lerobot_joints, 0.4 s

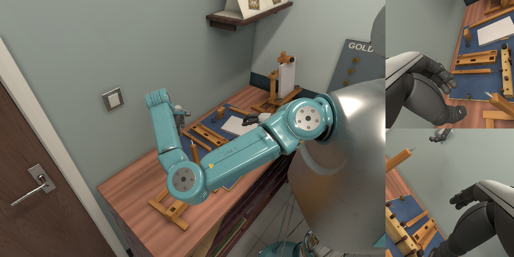R joints 52 -4 -88 101 0 -59 47, 331 238 1066, 36 31 -88, 41 79 44, 96, tips 15 -12 123, 21 106 124, 4 106 125. L joints -41 58 62 106 87 -76 -17, 298 555 1125, -3 -9 -100, -99 10 2, 32, tips 16 -23 124, 24 -70 126, 6 -70 125. Torso joints 450. Base. Camera -392 480 1696, 77 3 -64, -1 -100 -6
{"right_j1.pos": 51.8, "right_j2.pos": -4.5, "right_j3.pos": -88.5, "right_j4.pos": 101.1, "right_j5.pos": 0.2, "right_j6.pos": -59.2, "right_j7.pos": 47.2, "right_grip.pos": 100, "right_thumb_x.pos": 15.0, "right_thumb_y.pos": -12.0, "right_thumb_z.pos": 123.1, "right_index_x.pos": 21.2, "right_index_y.pos": 105.7, "right_index_z.pos": 124.2, "right_middle_x.pos": 4.1, "right_middle_y.pos": 106.3, "right_middle_z.pos": 125.3, "left_j1.pos": -40.9, "left_j2.pos": 57.7, "left_j3.pos": 62.1, "left_j4.pos": 105.9, "left_j5.pos": 86.5, "left_j6.pos": -76.1, "left_j7.pos": -17.1, "left_grip.pos": 34, "left_thumb_x.pos": 15.6, "left_thumb_y.pos": -23.0, "left_thumb_z.pos": 124.1, "left_index_x.pos": 23.7, "left_index_y.pos": -70.1, "left_index_z.pos": 125.6, "left_middle_x.pos": 6.1, "left_middle_y.pos": -70.3, "left_middle_z.pos": 125.1, "t1.pos": 450.4, "forward.pos": 0.0, "left.pos": 0.0, "turn_left.pos": 0.0}

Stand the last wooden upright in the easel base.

{"right_j1.pos": 51.8, "right_j2.pos": -4.8, "right_j3.pos": -88.5, "right_j4.pos": 100.5, "right_j5.pos": 0.4, "right_j6.pos": -59.0, "right_j7.pos": 47.2, "right_grip.pos": 100, "right_thumb_x.pos": 15.0, "right_thumb_y.pos": -12.0, "right_thumb_z.pos": 123.1, "right_index_x.pos": 21.2, "right_index_y.pos": 105.6, "right_index_z.pos": 124.3, "right_middle_x.pos": 4.0, "right_middle_y.pos": 106.3, "right_middle_z.pos": 125.3, "left_j1.pos": -40.8, "left_j2.pos": 57.9, "left_j3.pos": 61.8, "left_j4.pos": 105.3, "left_j5.pos": 86.6, "left_j6.pos": -75.9, "left_j7.pos": -17.3, "left_grip.pos": 34, "left_thumb_x.pos": 16.0, "left_thumb_y.pos": -23.9, "left_thumb_z.pos": 124.0, "left_index_x.pos": 23.4, "left_index_y.pos": -70.8, "left_index_z.pos": 125.2, "left_middle_x.pos": 6.1, "left_middle_y.pos": -70.5, "left_middle_z.pos": 125.2, "t1.pos": 450.4, "forward.pos": 0.3, "left.pos": 3.9, "turn_left.pos": -0.7}
